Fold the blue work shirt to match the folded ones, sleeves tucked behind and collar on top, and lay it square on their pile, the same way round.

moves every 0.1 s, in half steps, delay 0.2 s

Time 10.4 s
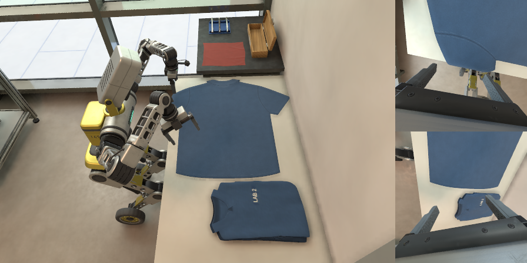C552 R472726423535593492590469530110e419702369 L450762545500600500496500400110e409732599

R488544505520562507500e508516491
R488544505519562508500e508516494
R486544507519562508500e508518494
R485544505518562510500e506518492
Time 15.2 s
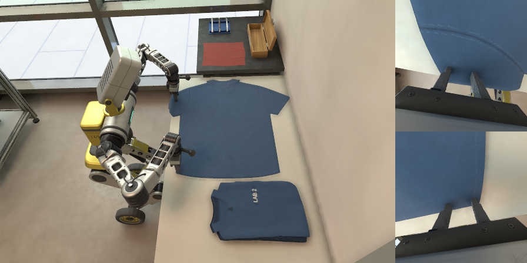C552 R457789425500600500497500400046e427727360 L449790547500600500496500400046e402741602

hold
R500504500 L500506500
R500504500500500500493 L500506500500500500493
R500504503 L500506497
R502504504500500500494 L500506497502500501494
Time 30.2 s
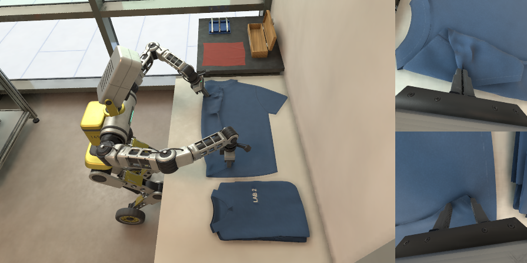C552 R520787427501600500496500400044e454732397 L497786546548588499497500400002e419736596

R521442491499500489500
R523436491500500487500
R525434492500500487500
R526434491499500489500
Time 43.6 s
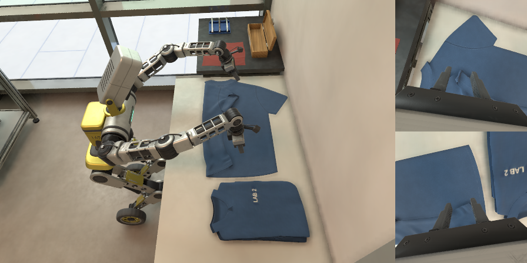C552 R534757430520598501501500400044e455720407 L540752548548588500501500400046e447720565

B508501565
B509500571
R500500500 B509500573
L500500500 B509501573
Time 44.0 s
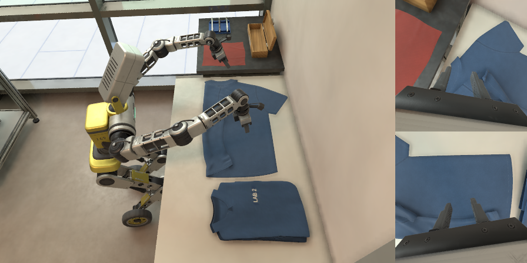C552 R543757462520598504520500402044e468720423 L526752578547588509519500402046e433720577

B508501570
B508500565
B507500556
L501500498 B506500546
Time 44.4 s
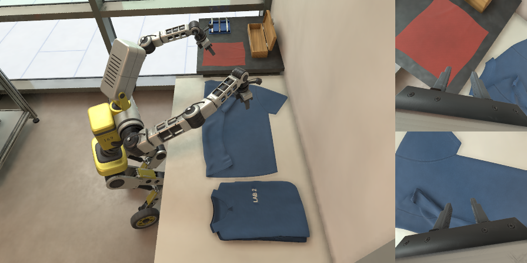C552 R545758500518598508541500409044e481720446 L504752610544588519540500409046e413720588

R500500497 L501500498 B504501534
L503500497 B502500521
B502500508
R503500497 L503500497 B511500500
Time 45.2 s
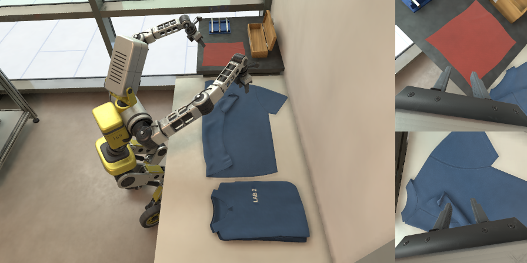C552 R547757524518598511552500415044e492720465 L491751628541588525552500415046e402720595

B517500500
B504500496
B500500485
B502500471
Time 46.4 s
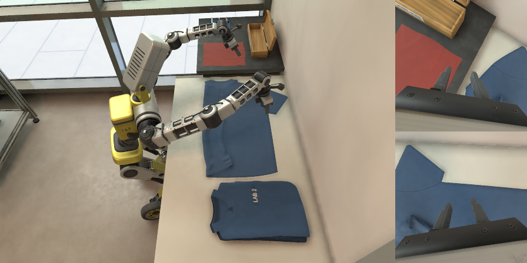C552 R570758481520598505522500403044e500720444 L550752597546588511523500403046e451720595

B507500442
L499500502 B506500452
B505500464
R500500503 L499500504 B503500478
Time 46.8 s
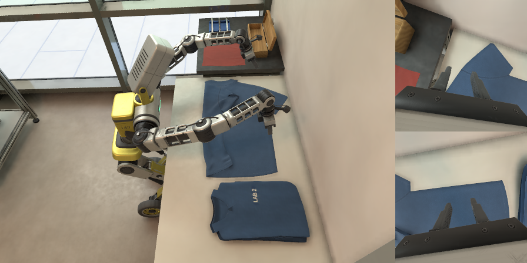C552 R569757450521598501503500400044e492720426 L571752568547588502504500400046e475720584

B501500491
R500498506500498500500
L499500502
hold
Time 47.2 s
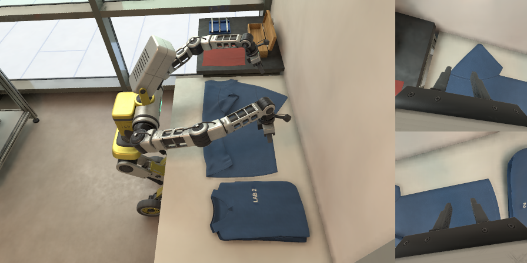C552 R567757441521598500498500400044e489720420 L577752559548588499498500400046e483720579

hold
hold
R501504493 L508506491500500497500
R503508484500500497500 L517510483500500494500
R507514477 L525518474501500493500
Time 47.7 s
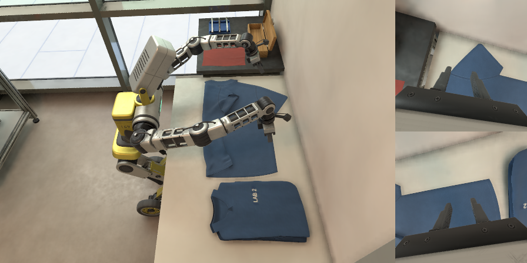C552 R567757442520598500499501400044e489720421 L576752559548588499499500400046e483720579

R506516471500502497500 L532520469501500490500
R506520468500502494500 L538526464499502486500
R509524465501500493500 L541530461500502484500
R509530465500500494500 L543534458500500484500
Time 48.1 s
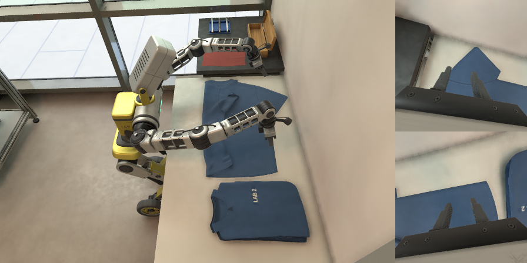C552 R568760437522597500498500400044e489721417 L581755554552585499499500400046e485722576

R509532465500500494500 L545538459500500482500
R509532468501500493500 L544540464498502480500
R508534472501502493500 L541540467498502480500
R508538478498502493500 L539542473500500479500
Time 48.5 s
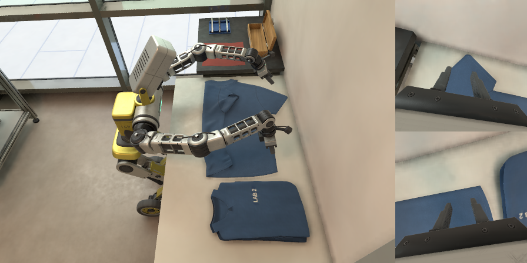C552 R570765430526596500498500400044e487724409 L590761546561579499498500400046e489727570

R510538482498500493503 L535542477501500480500
R509538489500500494500 L530542483500502482500
R508536494501502496500 L529540488500502484500
R506536500 L524540494499500492500
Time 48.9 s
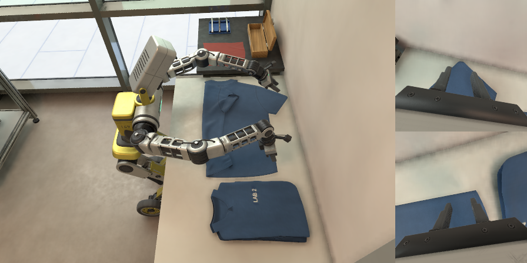C552 R572774424532595499497500400045e486728403 L600772539573568498497500400046e492733566

R504536498 L518538497
R504530498 L514534499
R503526500 L510530501
R503522500 L507522501
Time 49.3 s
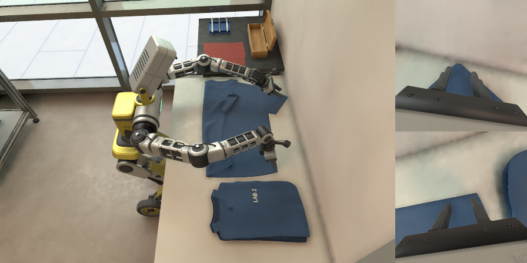C552 R574782423534594499496500400047e486732402 L605781537578563497497500400046e494740562

R502516501 L504516501
R502508501 L502508501
hold
hold
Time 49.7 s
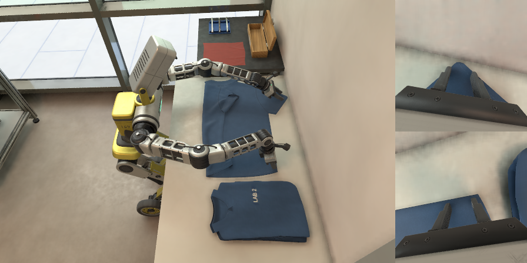C552 R574787423534594499496500400047e487734402 L607786537578563497497500400046e495743559

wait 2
R498502499 L503504500
R497504500 L503506500
L501508498
R500502500 L501508498
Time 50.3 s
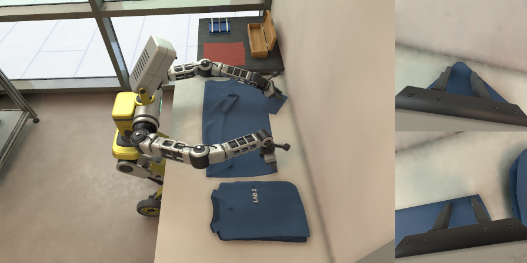C552 R574787423534594499496500400047e487734402 L607787537578563497497500400046e495744558

R500504500 L503508500
R500504500 L502510501
R500504500 L500512500500500500500
R500504500500500500497 L500512500
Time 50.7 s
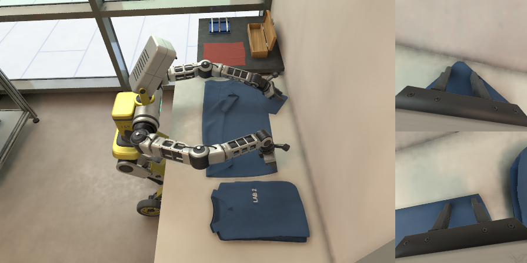C552 R574788423534594499496500400047e487734402 L607788537578562497497500400046e495745557

R500504500500500500509
R500504500500500500495 L500512500500500503493
R500504503
R500506503500500500494 L500514497500500503494
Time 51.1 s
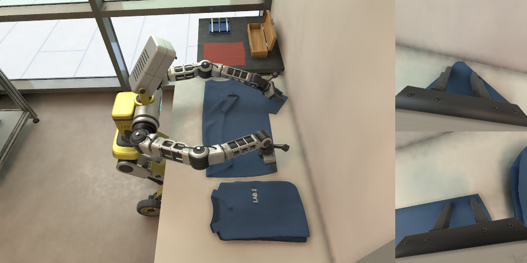C552 R574789423534594499496500400045e486735402 L607788537579561497497500400046e495745558

R500506506
R500506506500500500494 L498514496500500503494
R500508506 L500514494
R500508506499500502494 L500514494500500503494
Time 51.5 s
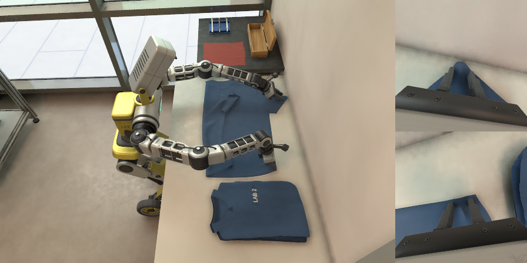C552 R573789424535594499496500400033e486735401 L607788537579561497497500400033e495745557

R500508506 L498514493
R500510506499500502495 L498514496500500503495
R500510506 L500514494
R500510506502500501493 L498514496500500503494
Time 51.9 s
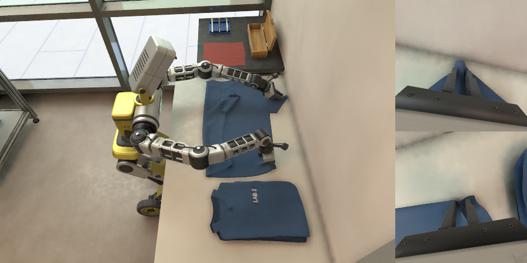C552 R573789425535594499496500400021e487735402 L608788536579561497497500400022e495745556

R499510507 L500516494
R500512506500500503497 L498514496500500503496
R500512506 L500516494
R501512508 L500516497
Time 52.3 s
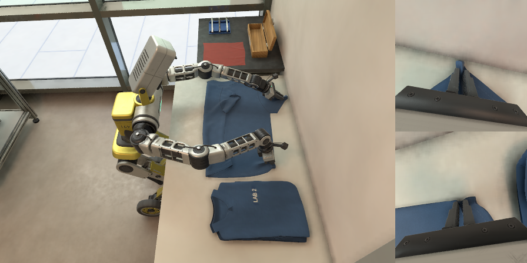C552 R573789426535594499496501400010e487735402 L608788535579561497497500400011e495745556

L498516496
R502510507 L500516494
R500512506
hold
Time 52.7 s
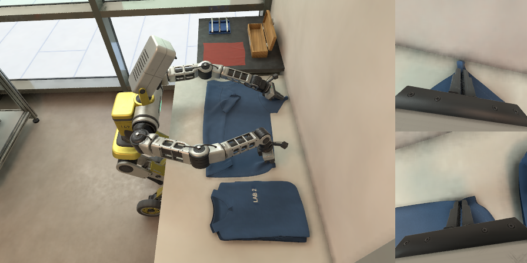C552 R573789427535594499496500400006e487735403 L607788535579561497497500400005e495745556

R500510503 L498516496
hold
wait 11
R499506502500498500500 L494504498
R497500503500498497500 L490492497
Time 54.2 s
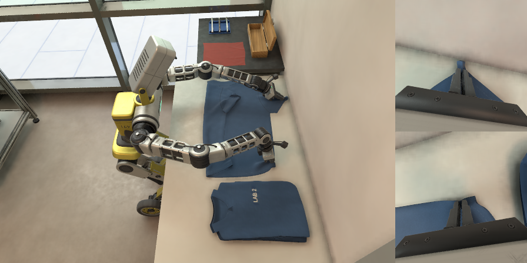C552 R573789428535594499496500400006e487734403 L608788534579561498497500400005e495745555

R496494502500500497500 L487480500500500503495
R494488500500500497500 L486468501500500503500
R494484500501500496495 L483466501
R494484500501500496500 L483466501
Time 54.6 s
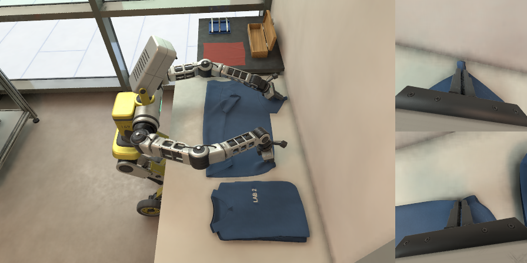C552 R573789428536593499497500400005e486734402 L606786534578562497497500400004e495743558

R493484499500500494500 L482464500
R492482501500500494500 L479464500499500502500
R492482501 L477464502500500503500
R490484499500500494500 L476462501
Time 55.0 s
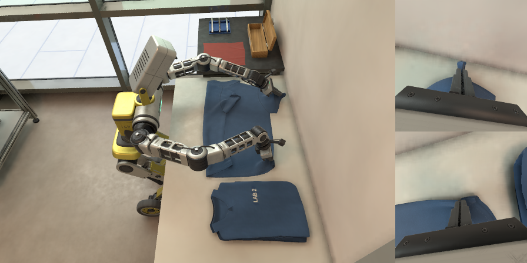C552 R572785428539592499497500400002e484732398 L603779534578563498497500400003e493737564

R489484501500500494500 L472462499
R489484501501500496500 L470466501500500503500
R493490499500500497500 L483480501
hold
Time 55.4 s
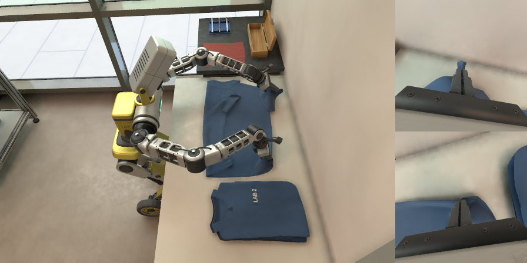C552 R569781428543590499497500400002e482730395 L596769534577564498497500400003e490731570

R500502500 L500502500
hold
hold
hold
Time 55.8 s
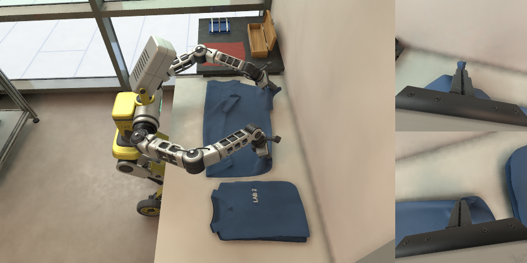C552 R568779428544590499497500400002e481729394 L594767534576565498497500400003e489729571

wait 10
R493488499500500497500 L483478501498500499500
R487476500501502496500 L469458503500500497500
R483476499500502494500 L459452505
R483484501500500494500 L459464502
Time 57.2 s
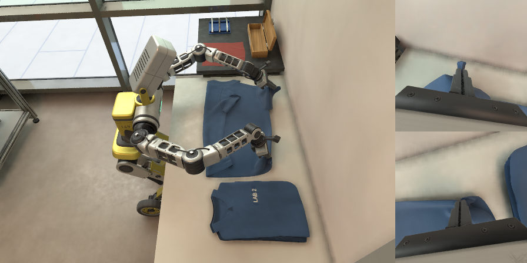C552 R567778428545589498497500400002e480728393 L592764535577564497497500400003e489728573

R483486501500500494500 L459470502499500502500
R483486501501500493500 L456472502
R482488500500500494500 L453476502500500503500e476478525
R482490500500500494500 L452478501e475476523
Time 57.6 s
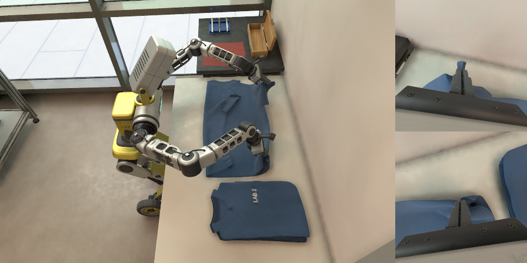C552 R564774428549587498496500400002e477726390 L583756535577564497497500400003e483722580

R480492499500500494500 L452482501500500503500
R479494500500500494500 L452486501
R480494502500500494500 L451490503500500503500
R480496502501500493500 L449490501499500504500
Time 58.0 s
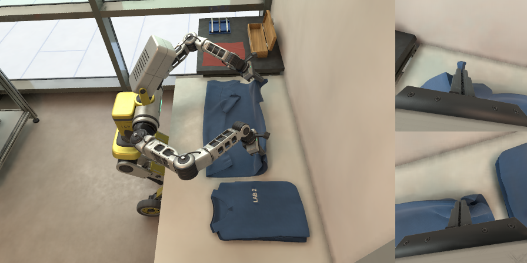C552 R559772428553584498496500400002e473725386 L572751535576565497496500400003e478718585

R479498500501500493500 L448496500499500507500
R479500500500500494500 L449500501501500508500
R480500502500500494500 L448506503501500508500
R480504502500500494500 L448510503501500508500e479492516
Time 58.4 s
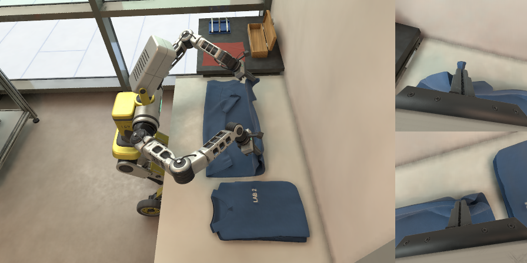C552 R555771428557582498496500400002e470726382 L562750536575567497496500400003e473717591

R479506500500498494500 L449512501499500510500
R479506500500500494500 L452516501501500511500
R482508500500500494500e485500487 L453520502501500511500
R483510501500500494500e486500488 L455522501501500508500
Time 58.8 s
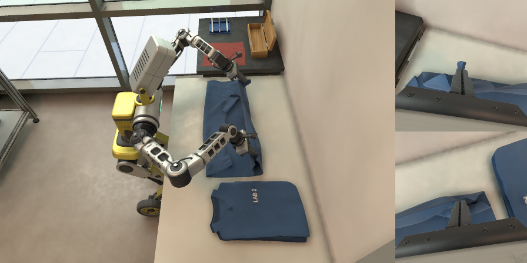C552 R550772429562579498497500400002e466726379 L549752536569572497496500400003e468716595

R483512501500500494500e489502491 L455524501501500508500
R484512500500500494500 L457526501499500510500
R484512500500500494500 L461530503499500510500
R484514500501500496500 L462532502501500508500
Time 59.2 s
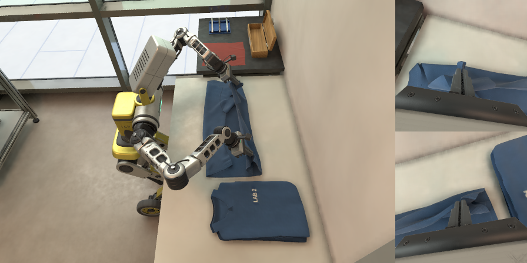C552 R546774429565576497496500400002e464727376 L539757537564576498496500400003e465716598

R486514501501500496500 L465532501501500508500
R487516500500500494500 L467532501501500508500
R489516501500500494500 L470534501501500508500
R489514501500500494500 L472536499501500508500
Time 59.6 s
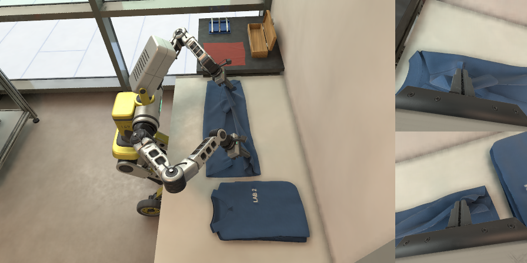C552 R543777429568573498496500400002e461729374 L531764537559580498496500400003e463719601

R489514501500500494500 L473536501499500507500
R492516501501500496500 L477534502499500507500e496506505
R493516499501500496500 L479534500499500507500e499502502
R493514499500500494500 L482532500500500506500
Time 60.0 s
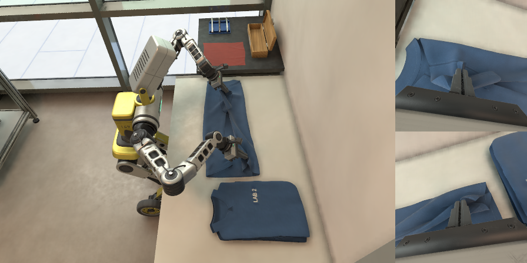C552 R541780429571570498497500400002e460731372 L525772537555584498496500400003e462721603

R494514500 L483530501500500506500
R494514500500500497500 L484530500500500506500
R494512500501500496500 L487530500500500506500
R496510502 L489526501500500506500
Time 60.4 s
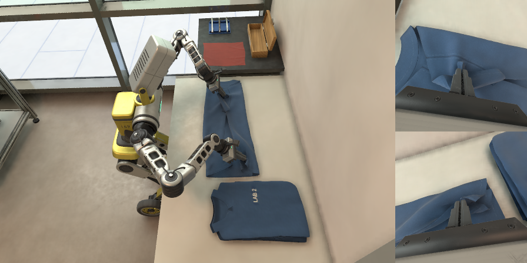C552 R539784429573568498497500400002e459733372 L521778537551586498497500400003e462723603

R499508502498500499500 L492514501
R500502500 L497504500
hold
hold
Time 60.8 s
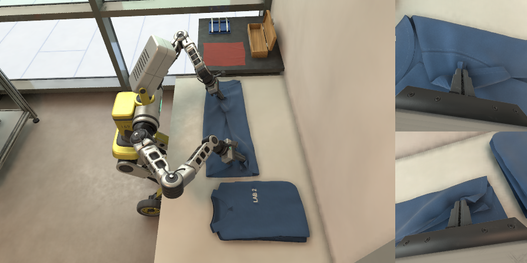C552 R539785429575566497497500400002e459734371 L518783537548588498496500400003e463724603

R500500500
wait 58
R503496500 L506488500500500497500
R504492498 L514476499
R507486498502500501500 L521464500500500494500
R510484498500500503500 L527458499499500492500
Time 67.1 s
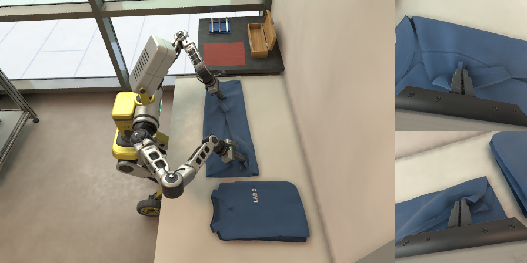C552 R539785429575566497497500400002e459734371 L519782537549587498496500400003e463724603

R511480499500500503500 L535450499501500490500
R513478498500500503500 L542444497500500487500e503478487
R515476497502500504500 L549440497500500487500e503476487
R517476499500500506500 L554438498499500486500
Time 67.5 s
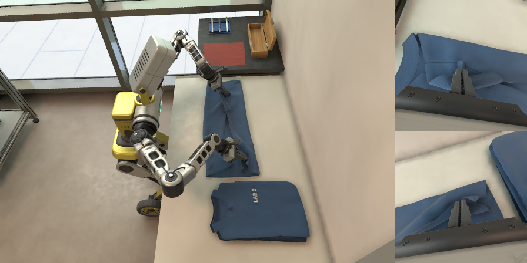C552 R541782429574568498497500400002e459733372 L525773537554584498496500400003e463722602

R520474498 L561440499500500484500
R523474498e508482509 L565442498500500484500
R523478498 L569446496499500483500
R524480499 L571452497499500483500
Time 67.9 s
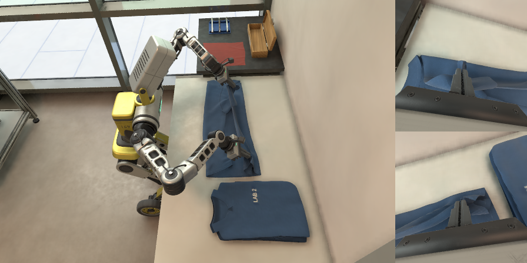C552 R544776428571570498497500400002e461730373 L537760537562578498496500400003e464717599

R524484499 L569464499499500486500
R524488499 L567474499500500487500
R521492500 L561482499501500490500e521496476
R520494498 L552488497501500493500e518494476
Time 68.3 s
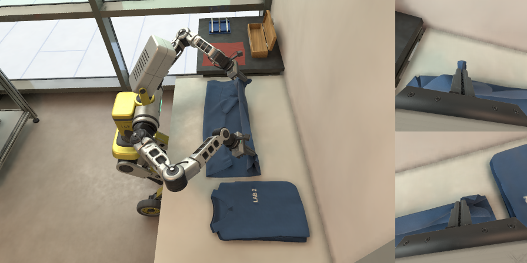C552 R550772428571570498497500400002e463728375 L552749536570571497496500400003e469715594

R517496499 L541492498500500494500
R511498499 L528496501
R502502501 L510502501500500497500
R494502500500500497500 L490506499
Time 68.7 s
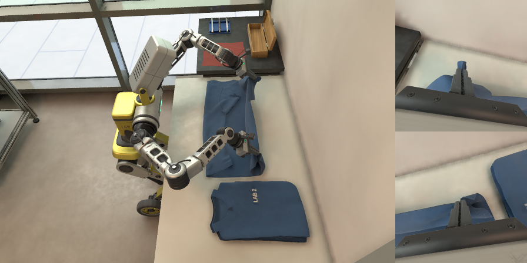C552 R554770428571570498497500400002e465727377 L564746535574567497496500400003e473715589

R489504501 L479510500
R486504501500500497500 L475512502
R484506500 L470518501
R482508500500500497500 L467520501
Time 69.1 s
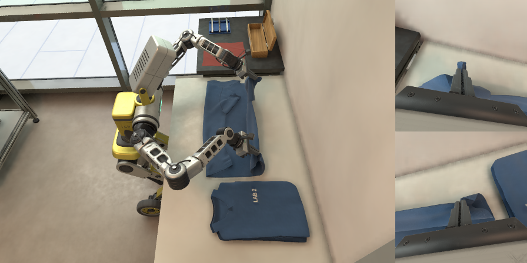C552 R553771428572569498497500400002e465728377 L563747535575566497496500400003e473716590

R482508500500500497500 L465522501
R480508499500500497500 L462524502
R479510500501500496500 L460528500
R477512502 L462530502
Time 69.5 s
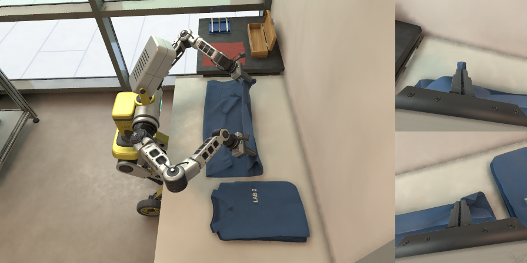C552 R550772428574568498497500400002e462729375 L557751536575566497496500400003e470717594

R479514500500500497500e488502492 L462532502500500503500e486506517
R479514500498500496500 L459534502499500504500e486504514
R479514500500500494500 L459536502500500506500
R479516500 L462538502500500506500
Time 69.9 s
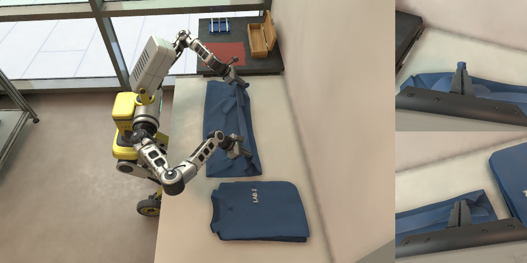C552 R545775428576565498497500400002e460730372 L548758536575566497496500400003e467719598

R480518502500500497500 L465540501500500506500
R480516502500500497500 L466540500
R482516500 L469538500499500504500
R484516500 L470536501500500506500
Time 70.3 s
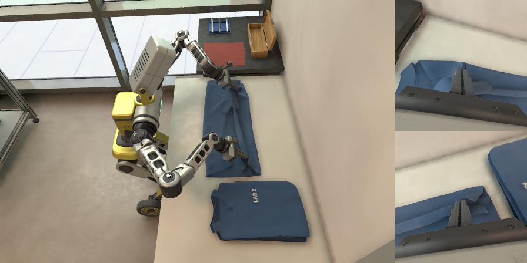C552 R540778428578563498497500400002e458733371 L539766537572569497496500400003e465722601

R486516501 L475536502500500506500
R487516500 L477534502500500506500
R489514501 L480530502e499504502
R490514499 L483526499500500503500
